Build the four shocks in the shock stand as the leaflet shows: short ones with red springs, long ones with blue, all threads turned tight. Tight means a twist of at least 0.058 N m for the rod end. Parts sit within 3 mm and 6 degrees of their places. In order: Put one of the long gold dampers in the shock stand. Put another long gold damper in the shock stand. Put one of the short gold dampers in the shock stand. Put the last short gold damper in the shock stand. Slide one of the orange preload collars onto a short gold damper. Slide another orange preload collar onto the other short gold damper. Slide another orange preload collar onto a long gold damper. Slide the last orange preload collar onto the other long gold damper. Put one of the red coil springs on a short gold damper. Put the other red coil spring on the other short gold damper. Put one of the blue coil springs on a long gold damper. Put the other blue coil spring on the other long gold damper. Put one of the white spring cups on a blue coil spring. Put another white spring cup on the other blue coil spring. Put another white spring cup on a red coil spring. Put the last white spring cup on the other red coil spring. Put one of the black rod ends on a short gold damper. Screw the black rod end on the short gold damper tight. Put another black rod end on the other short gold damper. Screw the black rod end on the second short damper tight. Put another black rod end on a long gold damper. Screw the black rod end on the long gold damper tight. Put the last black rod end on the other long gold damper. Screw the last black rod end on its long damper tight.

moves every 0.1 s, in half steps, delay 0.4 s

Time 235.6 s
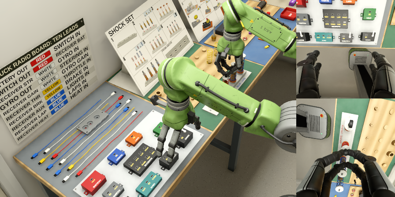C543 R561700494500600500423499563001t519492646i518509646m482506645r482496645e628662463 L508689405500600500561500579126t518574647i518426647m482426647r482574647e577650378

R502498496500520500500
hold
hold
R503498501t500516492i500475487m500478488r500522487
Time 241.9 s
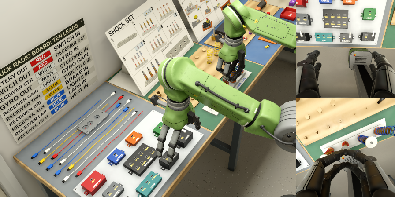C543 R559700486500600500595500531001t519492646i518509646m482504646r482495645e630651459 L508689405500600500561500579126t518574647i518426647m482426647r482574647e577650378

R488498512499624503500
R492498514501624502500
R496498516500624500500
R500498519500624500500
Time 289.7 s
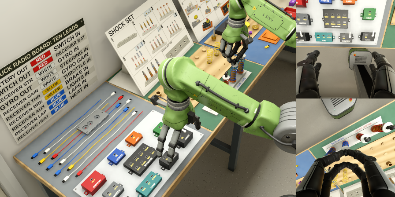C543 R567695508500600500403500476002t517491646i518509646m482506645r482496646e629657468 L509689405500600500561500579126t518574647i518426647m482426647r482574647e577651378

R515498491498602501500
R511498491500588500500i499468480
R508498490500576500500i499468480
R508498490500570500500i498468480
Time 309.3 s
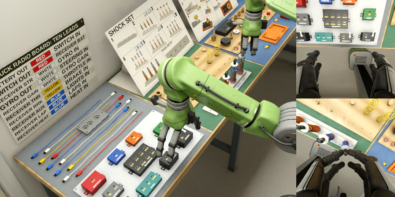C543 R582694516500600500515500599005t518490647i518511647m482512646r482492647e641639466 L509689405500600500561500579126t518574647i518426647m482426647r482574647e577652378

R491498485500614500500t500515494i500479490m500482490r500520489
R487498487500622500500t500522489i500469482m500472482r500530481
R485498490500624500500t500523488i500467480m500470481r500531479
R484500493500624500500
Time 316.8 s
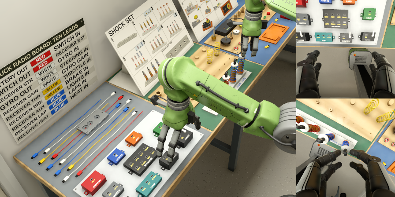C543 R583695516500600500514500599017t518483646i518516647m482517646r482483646e641638466 L509689405500600500561500579126t518574647i518426647m482426647r482574647e577652378

Rt500504500i500495500m500496500r500505500
R501500497500506500500t500504500i500495500m500496500r500505500
R500500493500534500500t500499500i500500499m500496501r500505500
R498500489500570500500i500500499m500496500r500504500
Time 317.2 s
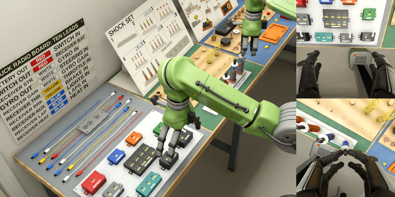C543 R583695516500600500515500599006t518488646i518511647m482512646r482489647e641638466 L509689405500600500561500579126t518574647i518426647m482426647r482574647e577652378

R495502484500598500500m500495500
R491500485500614500500t500505498i500493497m500494497r500506497
R487498487500622500500t500514494i500480491m500483491r500518490
R485498490500624500500t500522490i500470484m500473483r500528482
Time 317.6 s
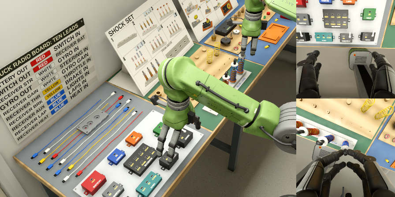C543 R582695515500600500538500593006t518488647i518511647m482509647r482494647e641639465 L509689405500600500561500579126t518574647i518426647m482426647r482574647e577652378

R485498495500624500500t500522488i500469481m500471481r500530480
R485498498500624500500i500470482
R484498500500622500500m500472482
R484498505500622500500
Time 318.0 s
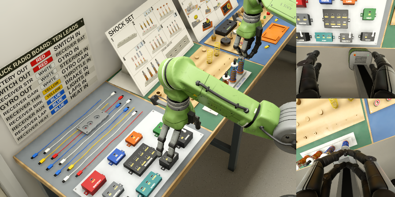C543 R579695512500600500594500535002t518490646i518508646m482506646r482496646e640643465 L509689405500600500561500579126t518574647i518426647m482426647r482574647e577652378

R487498510501622502500
R489500513501622502500
R493500516500624500500
R496498516500624500500
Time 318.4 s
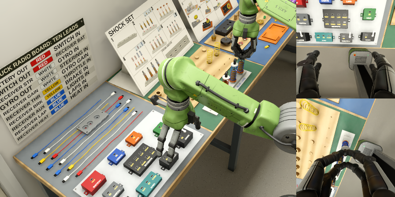C543 R576695513500600500587500450001t518491646i518508646m482506645r482496646e636647467 L508689405500600500561500579126t518574647i518426647m482426647r482574647e577652378

R499498517500624500500
R503498517500622500500
R508498516500624500500
R512498516500624500500
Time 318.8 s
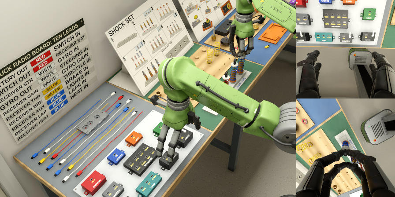C543 R574695516500600500517500402001t518491646i518508646m482506645r482496646e633650470 L509689405500600500561500579126t518574647i518426647m482426647r482574647e577652378

R514498512500622500500
R518498510500622500500
R520498506500622500500
R522500501500624500500
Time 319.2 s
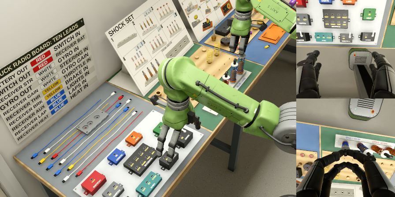C543 R575695519500600500436500423001t518491646i518508646m482506645r482496646e632653472 L508689405500600500561500579126t518574647i518426647m482426647r482574647e577652378

R521500496500624500500
R519498493500622500500
R517498490500622500500
R516500488500622500500
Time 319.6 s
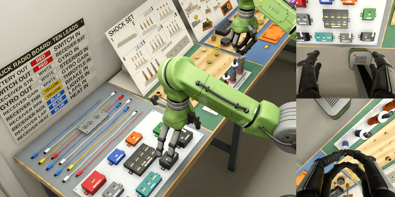C543 R578695521500600500400500500001t518491646i518508646m482506645r482496646e633657473 L509689405500600500561500579126t518574647i518426647m482426647r482574647e577652378

R514500484500622500500
R510500482500620500500
R506498482500608500500
R502498485498588501500
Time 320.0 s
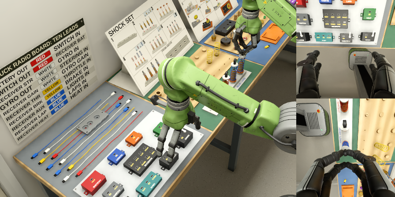C543 R581695519499600500435499576001t518491646i518508646m482506645r482496646e635661471 L509689405500600500561500579126t518574647i518426647m482426647r482574647e577652378

R501500490498554501500
Re502482499
R502498499
hold
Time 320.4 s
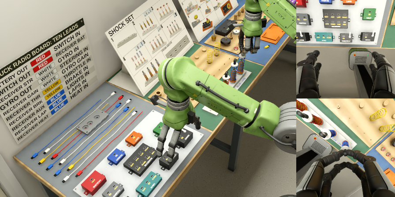C543 R583695516500600500505500600001t518491646i518508646m482506645r482496646e637661469 L509689405500600500561500579126t518574647i518426647m482426647r482574647e577652378

hold
Rt500516492i500477488m500478488r500523487
Rt500506498i500492497m500492497r500508497
Rt500499500i500501500m500501500r500499500
R503500501500494500500t500499500i500501500
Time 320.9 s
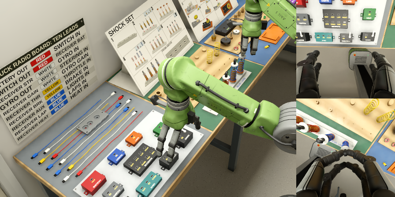C543 R582695516500600500514500599002t518490646i518508646m482506646r482496646e637661469 L509689405500600500561500579126t518574647i518426647m482426647r482574647e577652378

R503500505500466500500t500498499i500501499m500501499r500499499
R502500511500432500500t500498499i500502499m500502499r500498499
R499500514500402500500t500494500i500506500m500506500r500493500
R496498516502384499500t500492501i500509501m500509501r500489501
R492498514502378499500t500495501i500507501m500508501r500490501
R490498511500378500500
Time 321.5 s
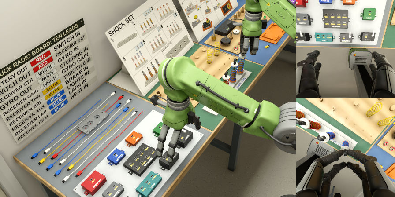C543 R582695517500600500491500600007t518488646i518510646m482509645r482493646e637660469 L509689405500600500561500579126t518574647i518426647m482426647r482574647e577652378

R486498508500378500500i500501500m500503500r500497500
R485498507500378500500
R484498500500376500500r500499500
R485498498501376502500
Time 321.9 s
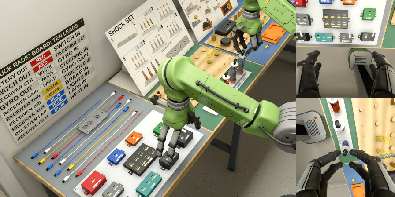C543 R581695520500600500420500560021t518481647i518518647m482517646r482483647e636656471 L509689405500600500561500579126t518574647i518426647m482426647r482574647e577652378

R484498493501376502500
R485498490500378500500
R487498487500378500500
R491498485500378500500
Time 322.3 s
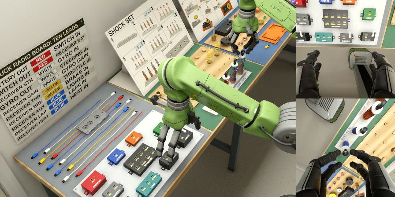C543 R577695521500600500403500477021t518481647i518518646m482519646r482482647e634652472 L508689405500600500561500579126t518574647i518426647m482426647r482574647e577652378

R496498482500378500500
R500498481500378500500
R502498480501378502500
R505500481501376502500
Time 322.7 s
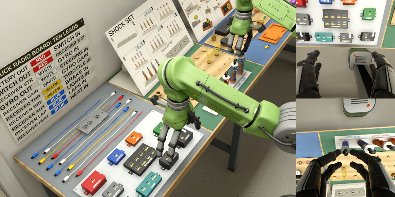C543 R574695518500600500455500411021t518481647i518518646m482519646r482482647e633649471 L509689405500600500561500579126t518574647i518426647m482426647r482574647e577652378

R510500482500376500500
R514498484500378500500
R518498487500378500500
R520500490500376500500
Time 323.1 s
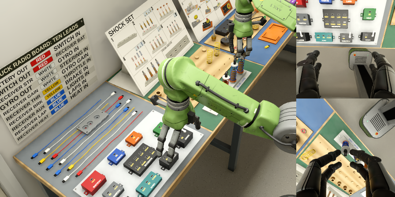C543 R574695515500600500539500408021t518481647i518518646m482519646r482482647e635647468 L509689405500600500561500579126t518574647i518426647m482426647r482574647e577652378

R520500495500378500500
R521498499500378500500
R519498505502376499500e511474495 Le498502501
R519498507502376499500
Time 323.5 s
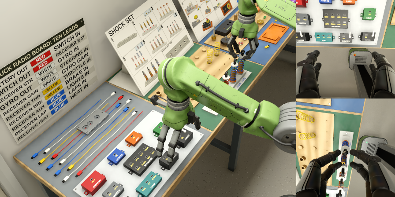C543 R577695512500600500596500471021t518481647i518518646m482519646r482481647e638644466 L508689405500600500561500579126t518574647i518426647m482426647r482574647e577652378

R517500508500378500500e505494501
R516500511500380500500
R510500513500392500500
R507498512500412500500e495496508
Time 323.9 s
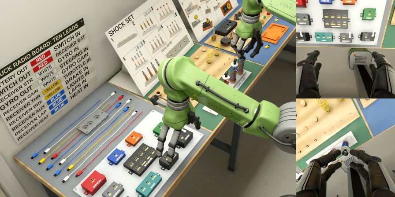C543 R580695513500600501584500555021t518481647i518518646m482519646r482481647e641639465 L508689405500600500561500579126t518574647i518426647m482426647r482574647e577652378

R504498507500448500500e497504507
R504498502500480500500
R502498499500496500500
hold
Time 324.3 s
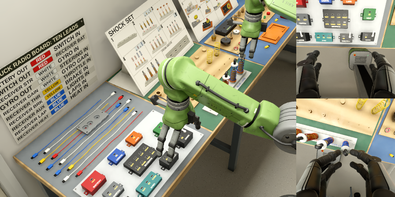C543 R582695515500600500523500597021t518481647i518518646m482519646r482481647e641638465 L508689405500600500561500579126t518574647i518426647m482426647r482574647e577652378

hold
Rt500503500i500497500m500498500r500503500
Rt500505500i500495500m500496500r500505500
Rt500505500
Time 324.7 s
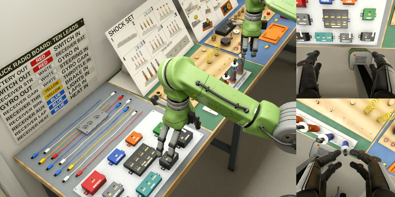C543 R583695516500600500514500599021t518481647i518518646m482519646r482481647e641639466 L509689405500600500561500579126t518574647i518426647m482426647r482574647e577652378

Rt500505500i500495500m500496500r500505500
R502498499500502500500t500505500i500495500m500496500r500505500
Rt500505500i500495500m500496500r500505500
R502498499500500500500t500505500i500495500m500496500r500505500
R502500499500504500500t500500499i500499500m500496501r500505500
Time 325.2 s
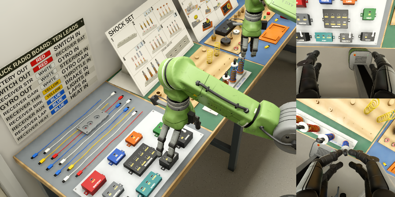C543 R582695516500600500514500599011t518487647i518514647m482515646r482486647e641639466 L509689405500600500561500579126t518574647i518426647m482426647r482574647e577652378

R501500495500534500500t500500499i500500499m500496500r500505500
R498500489500570500500m500495500r500504500
R495500484500598500500i500497499m500499499r500501499
R491498485500614500500t500509496i500485494m500488494r500512493
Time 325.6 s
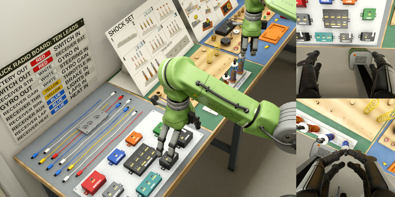C543 R582695516500600500516500599005t518490647i518511647m482510646r482492647e641639466 L509689405500600500561500579126t518574647i518426647m482426647r482574647e577652378

R487498487500620500500t500517492i500474487m500477487r500523486
R485498490500622500500t501523487i500468481m500470481r500530480
R484498493500624500500i500470482m500471482r500529482
R485498498500624500500t500521488r500528482
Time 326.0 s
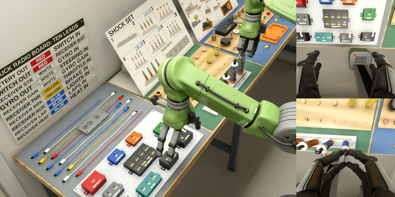C543 R581695513500600500571500571005t518490646i518510646m482508646r482495646e641642465 L509689405500600500561500579126t518574647i518426647m482426647r482574647e577652378

R485498502501622502500
R485498507501622502500
R486498508500624500500
R488498512500624500500
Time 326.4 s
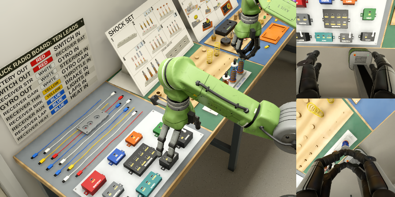C543 R578695512500600500600500492001t519491646i518508646m482506645r482497645e638646466 L508689405500600500561500579126t518574647i518426647m482426647r482574647e577652378

R492500514500624500500
R497500518500624500500
R500498519500622500500
R504498518500622500500
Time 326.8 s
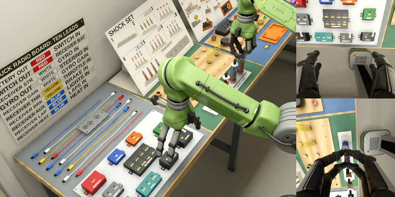C543 R574695514500600500558500418001t518491646i518508646m482506645r482497645e635650468 L509689405500600500561500579126t518574647i518426647m482426647r482574647e577652378

R509498515500622500500
R514498515500624500500
R514498512500624500500
R517498508500622500500
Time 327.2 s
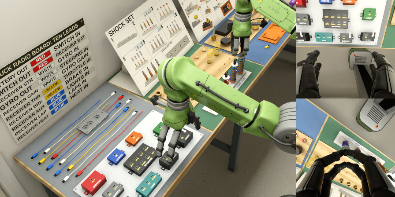C543 R574695518500600500475500403001t518491646i518508646m482506645r482497645e632652471 L508689405500600500561500579126t518574647i518426647m482426647r482574647e577652378

R519498505500622500500
R520498502502624499500e509506499
R520498497500622500500
R520498495500622500500
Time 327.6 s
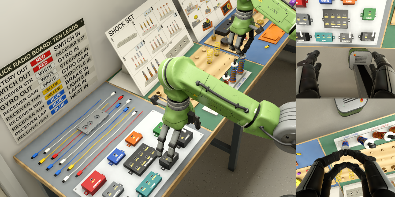C543 R576695520500600500410500457001t518491646i518508646m482506645r482497645e632656473 L509689405500600500561500579126t518574647i518426647m482426647r482574647e577652378

R520500490500624500500
R516498488500624500500
R511498484500622500500
R508498483500618500500
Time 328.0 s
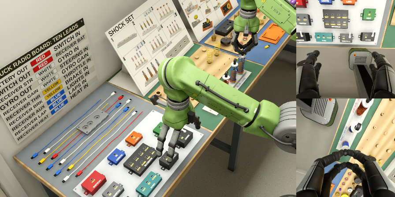C543 R580695520500600500409500542001t518491646i518508646m482506645r482497645e635658472 L509689405500600500561500579126t518574647i518426647m482426647r482574647e577651378

R506498482500606500500
R504498484500588500500
R501498490500554500500
R502500496
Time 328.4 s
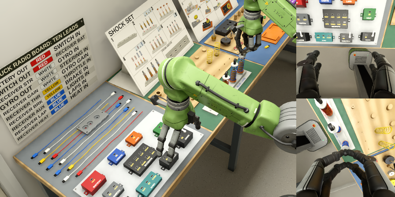C543 R582695518500600500473500596001t518491646i518508646m482506645r482497645e636661470 L508689405500600500561500579126t518574647i518426647m482426647r482574647e577651378

hold
hold
R502498499
Rt500516492i500477488m500478488r500522488
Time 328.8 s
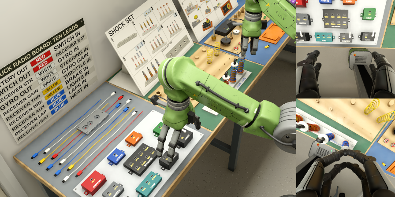C543 R582695516500600501515499599001t518491646i518508646m482506645r482497645e637661469 L509689405500600500561500579126t518574647i518426647m482426647r482574647e577651378

Rt500506498i500492497m500492497r500508497
Rt500499500i500501500m500501500r500499500
Rt500499500i500501500m500501500
R502498499500494500500t500498499i500501499m500501499r500499499
R502498503500466500500t500498499i500502499m500502499r500498499
R502498511500432500500t500495500i500505500m500506500r500493500
R500498516500402500500t500493501i500507501m500508501r500489501
R496498516500386500500t500495501m500508501r500490501
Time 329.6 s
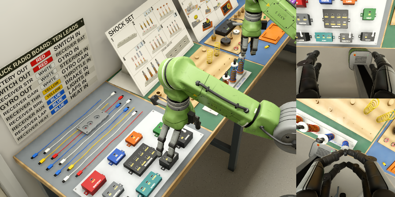C543 R582695516500600500514500599006t518489646i518511647m482508646r482494646e637661469 L509689405500600500561500579126t518574647i518426647m482426647r482574647e577651378

R492498514500378500500r500493501
R488498512500378500500i500502500
R486498508500378500500
R485500507500376500500
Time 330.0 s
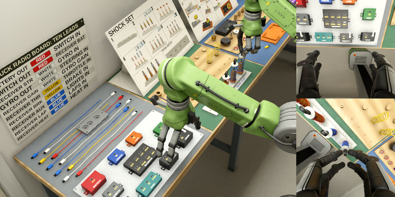C543 R582695518500600500462500593016t518483646i518516646m482514646r482487646e636658470 L509689405500600500561500579126t518574647i518426647m482426647r482574647e577651378

R485498502500376500500
R485498498500376500500
R484498493501378502500
R487498489501378502500
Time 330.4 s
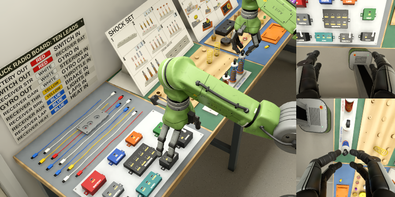C543 R579695521500600500405500531020t518482647i518518647m482518646r482482646e634654472 L508689405500600500561500579126t518574647i518426647m482426647r482574647e577651378

R489498486500378500500
R490498483500378500500
R494500483500376500500
R499500482500376500500
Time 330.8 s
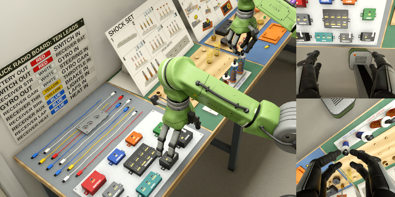C543 R576695520500600500415500447020t518482647i518518647m482518646r482482646e633651472 L508689405500600500561500579126t518574647i518426647m482426647r482574647e577651378

R502498480500378500500
R506498480500378500500
R510498482500378500500
R514498484500376500500
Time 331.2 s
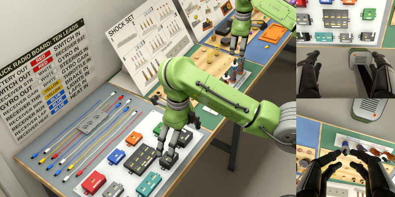C543 R574695517500600500486500401020t518482647i518518647m482518646r482482646e633648470 L508689405500600500561500579126t518574647i518426647m482426647r482574647e577651378

R516498488500376500500
R518500491500376500500
R520500495500378500500
R521498499500378500500
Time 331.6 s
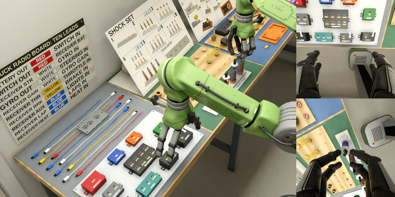C543 R575695514500600500566500425020t518482647i518518647m482518646r482482646e636645467 L509689405500600500561500579126t518574647i518426647m482426647r482574647e577651378

R520498502500378500500
R520500506500376500500
R518500510500376500500
R514498512500380500500
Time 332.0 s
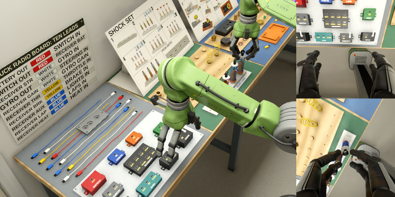C543 R578695512500600500600500503020t518482647i518518647m482518646r482482646e639642465 L508689405500600500561500579126t518574647i518426647m482426647r482574647e577651378

R510498513500394500500
R507500512500410500500e497498507
R504498507500446500500
R504498502
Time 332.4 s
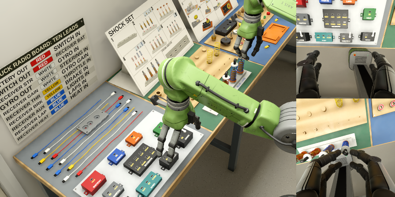C543 R581695514500600500562500578020t518482647i518518647m482518646r482482646e641638465 L509689405500600500561500579126t518574647i518426647m482426647r482574647e577651378

hold
hold
Rt500503500i500497500m500498500r500502500
Rt500505500i500495500m500496500r500505500
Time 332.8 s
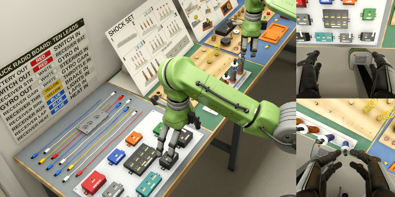C543 R582695516500600500514500599020t518482647i518518647m482518646r482482646e641638466 L509689405500600500561500579126t518574647i518426647m482426647r482574647e577652378

Rt500505500i500495500m500496500
Rt500505500i500495500m500496500r500505500
Rt500505500i500495500m500496500r500505500
Rt500505500i500495500m500496500r500505500
Rt500505500i500495500m500496500r500505500
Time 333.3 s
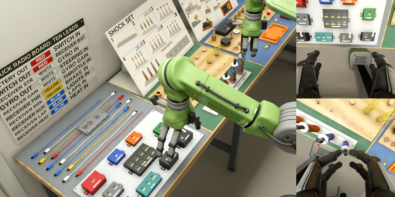C543 R583695516500600500515500599014t518485647i518515647m482516646r482485646e641638466 L509689405500600500561500579126t518574647i518426647m482426647r482574647e577652378

Rt500500499i500499499m500495500r500505500
Rt500499499m500495500r500505500
R502500499500506500500m500495500
R500500493500532500500t500505499i500493498m500495498r500505498
